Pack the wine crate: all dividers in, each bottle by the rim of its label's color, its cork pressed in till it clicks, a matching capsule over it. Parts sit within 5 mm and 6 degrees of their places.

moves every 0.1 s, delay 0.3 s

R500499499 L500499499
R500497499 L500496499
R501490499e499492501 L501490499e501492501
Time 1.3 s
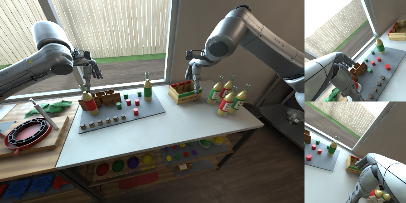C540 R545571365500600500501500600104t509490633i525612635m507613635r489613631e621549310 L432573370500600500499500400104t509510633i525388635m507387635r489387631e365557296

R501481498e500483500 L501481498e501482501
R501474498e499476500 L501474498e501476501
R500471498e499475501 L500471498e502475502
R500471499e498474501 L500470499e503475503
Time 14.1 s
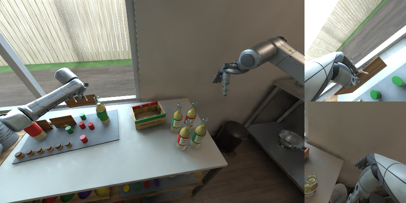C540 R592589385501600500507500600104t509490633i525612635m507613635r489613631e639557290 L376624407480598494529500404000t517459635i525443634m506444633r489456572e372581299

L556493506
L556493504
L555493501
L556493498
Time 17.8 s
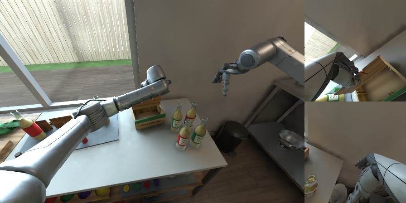C540 R591589385500600500507500600104t509490633i525612635m507613635r489613631e638557290 L491621400484598486533492406000t517459635i525443634m506444633r489456572e438586328

L498508498
hold
hold
hold
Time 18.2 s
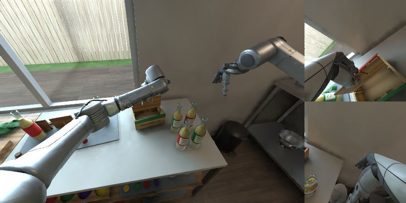C540 R591589385500600500507500600104t509490633i525612635m507613635r489613631e638557290 L491625401487597481533486407000t517459635i525443634m506444633r489456572e440587328

L499503499
L499507499
L499510499
L499508499
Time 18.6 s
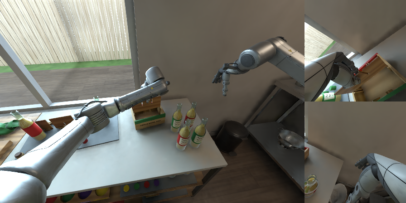C540 R591589385500600500507500600104t509490633i525612635m507613635r489613631e638557290 L491625401487597481533486407000t517459635i525443634m506444633r489456572e439588327

L499505498
hold
hold
hold
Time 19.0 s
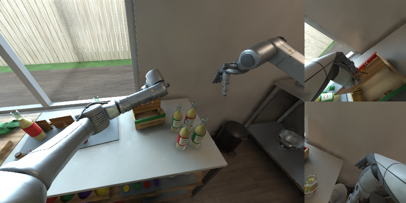C540 R591589385500600500507500600104t509490633i525612635m507613635r489613631e638557290 L491629401487597481533486407000t517459635i525443634m506444633r489456572e440589327

L499506499
L499513499499500500500
L499517499
L499516499e503502499
L499518498
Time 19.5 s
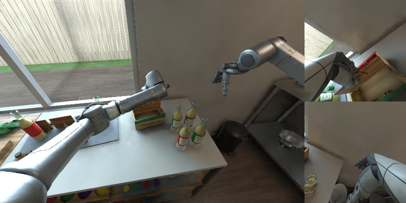C540 R591589385500600500507500600104t509490633i525612635m507613635r489613631e638557290 L491632401487597481533486407000t517459635i525443634m506444633r489456572e440590327

L499519498
L499521498
L499522499
L499518499
